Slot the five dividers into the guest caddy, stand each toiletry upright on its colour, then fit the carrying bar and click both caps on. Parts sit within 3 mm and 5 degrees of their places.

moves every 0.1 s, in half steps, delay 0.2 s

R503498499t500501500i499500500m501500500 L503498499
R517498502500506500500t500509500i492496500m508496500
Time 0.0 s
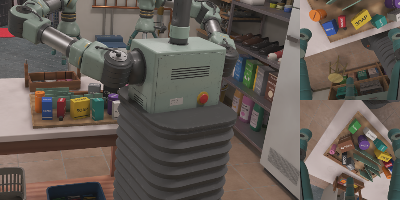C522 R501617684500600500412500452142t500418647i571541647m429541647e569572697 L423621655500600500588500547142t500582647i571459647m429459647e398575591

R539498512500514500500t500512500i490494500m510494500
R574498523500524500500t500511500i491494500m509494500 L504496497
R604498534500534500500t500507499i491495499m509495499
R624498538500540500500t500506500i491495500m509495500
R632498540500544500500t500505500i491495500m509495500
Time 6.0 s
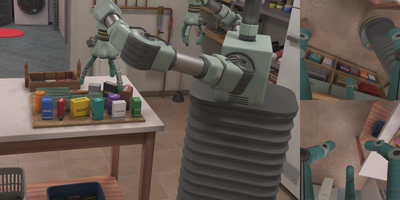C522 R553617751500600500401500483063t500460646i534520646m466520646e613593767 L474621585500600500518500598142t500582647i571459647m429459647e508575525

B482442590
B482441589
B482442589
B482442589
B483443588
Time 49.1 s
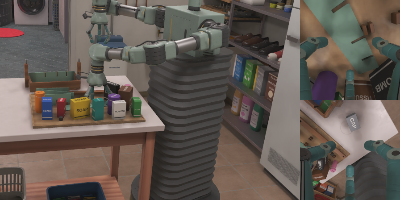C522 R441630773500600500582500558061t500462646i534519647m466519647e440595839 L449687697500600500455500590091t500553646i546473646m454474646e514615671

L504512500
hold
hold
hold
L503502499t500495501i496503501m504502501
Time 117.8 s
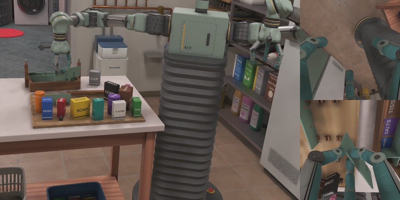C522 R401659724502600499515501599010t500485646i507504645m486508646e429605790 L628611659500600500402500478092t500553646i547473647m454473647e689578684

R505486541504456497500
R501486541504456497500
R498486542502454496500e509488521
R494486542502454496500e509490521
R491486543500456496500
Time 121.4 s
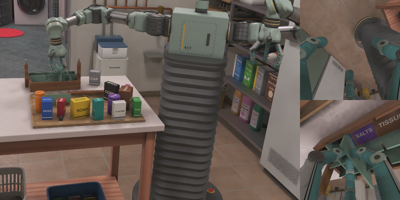C522 R395673752511599506421505562010t500485646i507504645m486508646e434602801 L628611659500600500402500478092t500553646i547473647m454473647e689578684

R502532501
R504520502
hold
hold
hold
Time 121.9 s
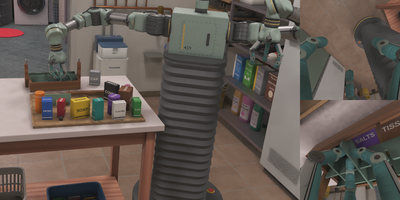C522 R394679752511599506421505562010t500485646i507504645m486508646e434604800 L628611659500600500402500478092t500553646i547473647m454473647e689578684

R502498501t500500501i497498499m500500501
R502500501t500501500i499500500m501500500e502508501
Rt500499500i501501500m499501500
R501496503t500497499i502501499m498502499
R503486504t500495500i503501500m497503500
R501476503m497502500
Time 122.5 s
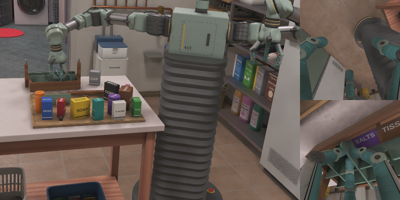C522 R395679752511599506421505561012t500484647i508505645m486508646e434605800 L628611659500600500402500478092t500553646i547473647m454473647e689578684

R504468502
R504468502t500501500i505503501m500499500
R504476502t500501500i506503501m501500500
Ri505503501
Rm500500501
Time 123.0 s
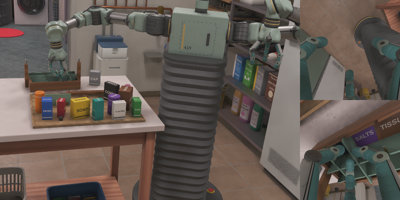C522 R395675752511599506421505562020t500480647i513507646m483510646e434602801 L628611659500600500402500478092t500553646i547473647m454473647e689578684

hold
Ri501501500
R503494499t500497500i503502500m498501499
R506482489499504502500m498501499
R511470474501508503500
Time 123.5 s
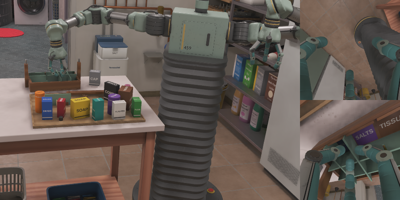C522 R394674752511599506421505562023t500481647i517510646m483510647e434602801 L628611659500600500402500478092t500553646i547473647m454473647e689578684

R520470440503518506500e485500472
R530480409505526507500e476508451
R536490388506532510500e469512434
R538492380506534510500e467510421
R538494380505536512500
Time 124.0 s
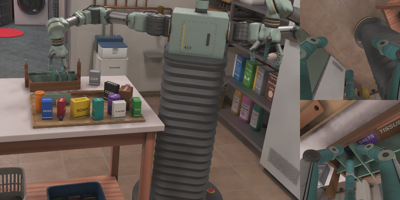C522 R398670741508599507429501570028t500478647i519511646m481511646e431603794 L628611659500600500402500478092t500553646i547473647m454473647e689578684

R538492380503536511500
R539492383503536511500
R539492383503536511500
R539492383502534513500
R536494388501532512500
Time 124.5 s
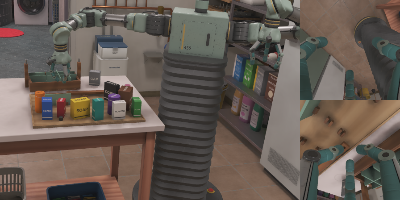C522 R406669714502600509451493587028t500478647i519511646m481511646e424602773 L628611659500600500402500478092t500553646i547473647m454473647e689578684

R529508416500524509500
R520520449500516504500
R510518481501508503500
R504508497
hold
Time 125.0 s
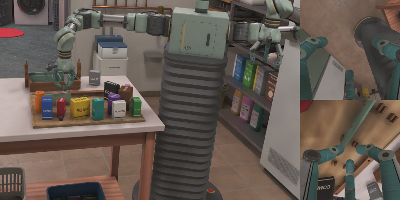C522 R412671694497599511469489594028t500478647i519511646m481511646e422601757 L628611658500600500402500478092t500553646i547473647m454473647e689578684

hold
hold
R502510501
R502526501
R504536502
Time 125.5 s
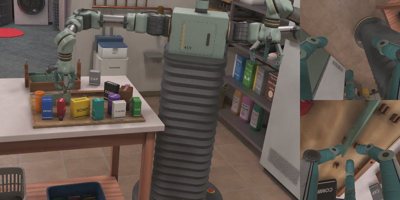C522 R412672694497599511470488595028t500478647i519511646m481511646e422601756 L628611659500600500402500478092t500553646i547473647m454473647e689578684

R503534504
R502522501
hold
R502500501
hold
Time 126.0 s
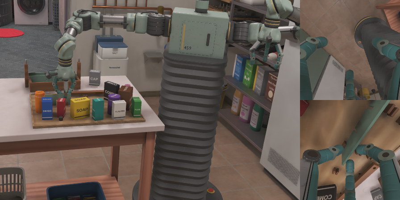C522 R412679694497599511470488595028t500478647i519511646m481511646e423602755 L628611659500600500402500478092t500553646i547473647m454473647e689578684

hold
Rt500506501i495497501m504497501
hold
Rt500508500i495497500m505497500
Rt500510498
Rt500511497
Rt500510497
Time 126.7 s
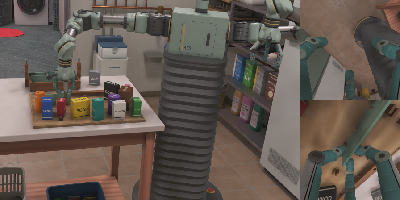C522 R412679694497599511470488595016t500486647i514508647m485508647e423602755 L628611659500600500402500478092t500553646i547473647m454473647e689578684

Rt500512495
Rt500512495i499498499
Rt500513494i499496498m502496499
Rt500513493i498493497m502493498
Rt500514491i498490496m502490497
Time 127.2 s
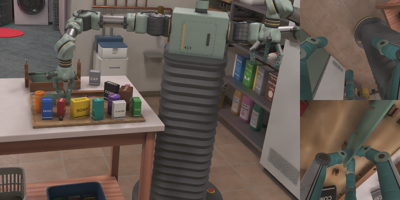C522 R412679694497599511470488595010t500495646i514511647m486511647e422602755 L628611659500600500402500478092t500553646i547473647m454473647e689578684

Rt500514490i497489496m503489496
hold
R503492504
R503474504
R503450504500502500500
R501426512497506501500
R500416522497514501500
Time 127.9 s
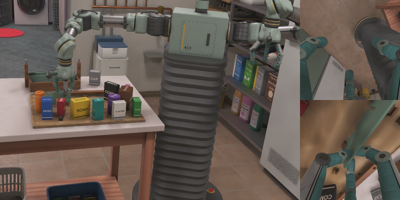C522 R412676694497599511470489595009t500495645i514510646m487510647e422601756 L628611659500600500402500478092t500553646i547473647m454473647e689578684

R496432541495524502500
R493456555495534502500
R490478567495542502500
R490482567495544502500e511512565
R488484566496544500500e512518563 Le497502496
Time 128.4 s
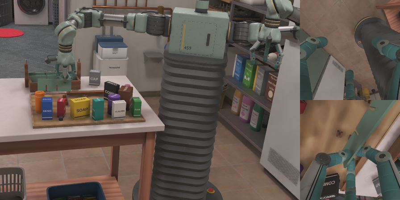C522 R411663702498600508489492599009t500495645i514510646m487510647e423601768 L628611659500600500402500478092t500553646i547473647m454473647e689578684

R486484565496544500500
R484484564496544500500
R483484563496544500500
R479482561496544498500
R477482560496544498500
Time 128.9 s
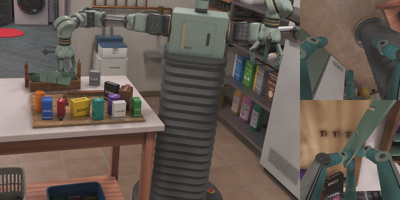C522 R407660716500600504523496597009t500495645i514510646m487510647e426604782 L628611659500600500402500478092t500553646i547473647m454473647e689578684

R474484559498542499500
R472484558499542497500
R468482553501542498500
R466482552502544496500e506504514
R461484549504544497500
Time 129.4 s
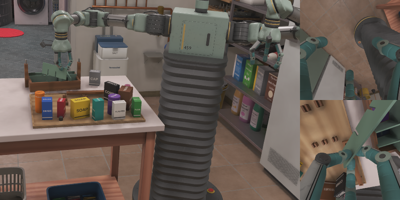C522 R401657729503600502554497584009t500495645i514510646m487510647e430605791 L628611659500600500402500478092t500553646i547473647m454473647e689578684

R455484546505544496500
R450482544505544496500
R449482541506542497500
R447484540506544497500
R450488539508542497500
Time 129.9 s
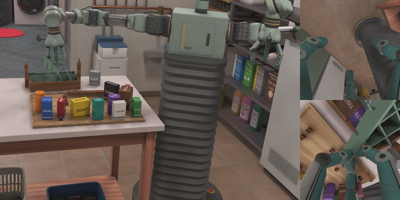C522 R390654739507600504579492561009t500495645i514510646m487510647e430604792 L628611659500600500402500478092t500553646i547473647m454473647e689578684

R455502535507538499500
R464520531507530499500
R478536520504518500500e498520487
R490540511e499522493
R499528502499502502500
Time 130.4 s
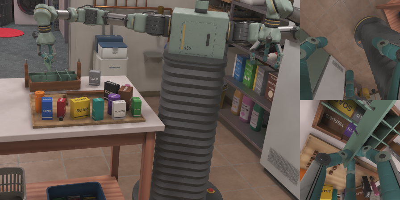C522 R380657746510599507592488538009t500495645i514510646m487510647e428603788 L628611659500600500402500478092t500553646i547473647m454473647e689578684

hold
R504502502
hold
hold
R502498501499500497500
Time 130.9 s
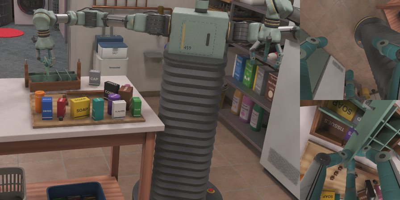C522 R380661746510599506592489537009t500495645i514510646m487510647e428605788 L628611659500600500402500478092t500553646i547473647m454473647e689578684

R500502500501500494500
R498504499502500492500
R498504499501500494500
R497504501501500494500
R497506501501500494500
R500512500
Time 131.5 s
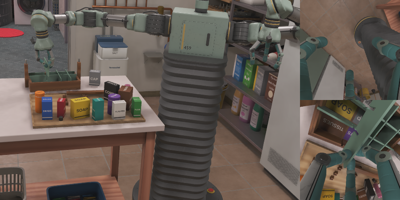C522 R380662746514599507592484537009t500495645i514510646m487510647e427605785 L628611659500600500402500478092t500553646i547473647m454473647e689578684

R502518501
R504522502
R502522501
R502522501
R502520501
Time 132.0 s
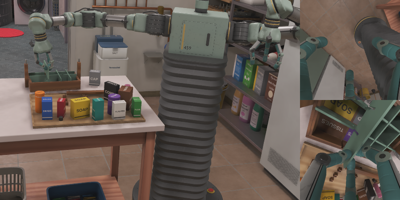C522 R379666746517598507591482537009t500495645i514510646m487510647e427605783 L628611659500600500402500478092t500553646i547473647m454473647e689578684

R504512502
hold
hold
hold
R501506503
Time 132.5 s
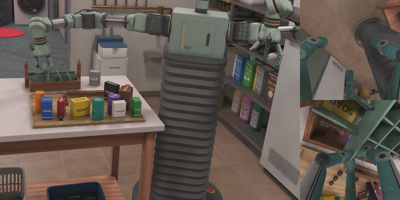C522 R379670746517598507591482537009t500495645i514510646m487510647e427606783 L628611659500600500402500478092t500553646i547473647m454473647e689578684

R502516501
R502530501
R502536501
R502538501
R504532502e497516492
